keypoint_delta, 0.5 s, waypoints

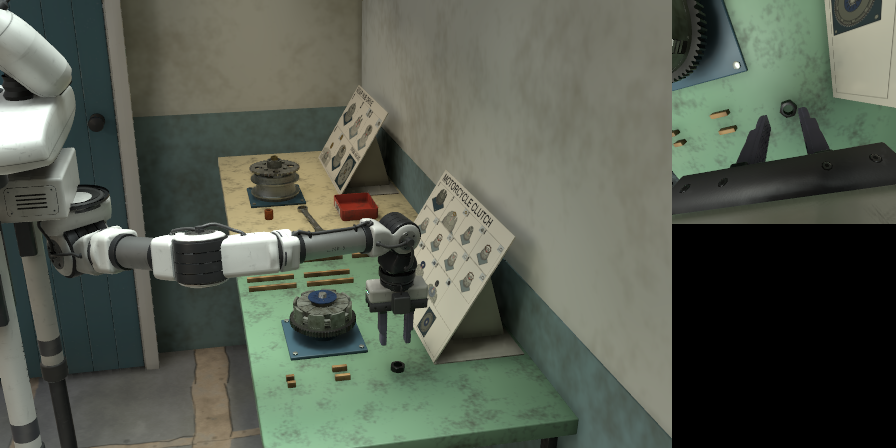R 109 778 1329, 0 100 4, 99 0 17, 37. Base. Camera 848, 0 38 93, 100 1 0

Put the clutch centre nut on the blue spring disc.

R505520499503500514502500468 B500500500
